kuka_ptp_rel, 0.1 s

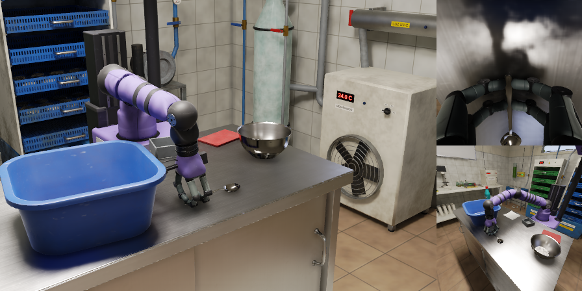R joints 43 69 65 59 -52 79 -166, 674 -165 -1, 1 11 -99, -100 10 0, 6, tips 18 -12 130, 18 11 130, -18 10 130, -18 -10 130. Torso joints 512. Camera 1690 -853 619, -75 57 -35, 61 80 -1

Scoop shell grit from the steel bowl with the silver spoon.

PTP_REL {A1 0.02, A2 -0.18, A3 0.05, A4 -0.01, A5 0.11, A6 0.15, A7 -0.01}
GRIP(0.0)
SET_index({index_x 0.0, index_y -1.0, index_z 0.0})
